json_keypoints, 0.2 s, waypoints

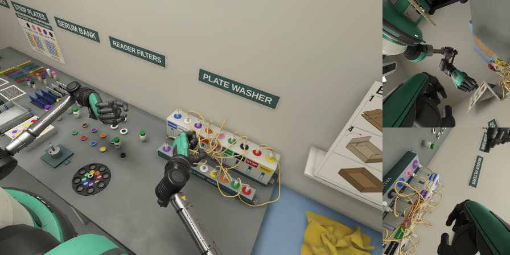R 493 -135 228, 86 -37 -35, 40 91 2, 6, tips 17 32 106, 18 62 108, 7 43 74, -10 40 66, -21 39 60. L 454 123 274, 54 -83 10, 84 54 0, 6, tips 18 -32 107, 18 -62 108, 6 -43 74, -9 -40 66, -21 -39 60. Base. Camera 77 -306 754, 63 32 -70, 51 -86 7
{"right": {"points": [389.8, -89.9, 269.6, 487.8, -146.8, 227.8, 498.4, -122.8, 228.3], "thumb": [17.3, 31.7, 106.2], "index": [17.8, 62.4, 107.5], "middle": [6.6, 43.3, 73.8], "ring": [-10.0, 40.4, 66.0], "little": [-21.0, 39.2, 59.7]}, "left": {"points": [389.3, 223.4, 262.0, 465.2, 130.3, 274.0, 443.3, 116.1, 274.0], "thumb": [17.8, -31.5, 106.8], "index": [18.0, -62.3, 108.0], "middle": [6.0, -42.9, 74.3], "ring": [-9.5, -40.1, 65.7], "little": [-21.1, -38.9, 59.6]}, "base": [0.0, 0.0, 0.000]}

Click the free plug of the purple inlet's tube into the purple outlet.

{"done": true}
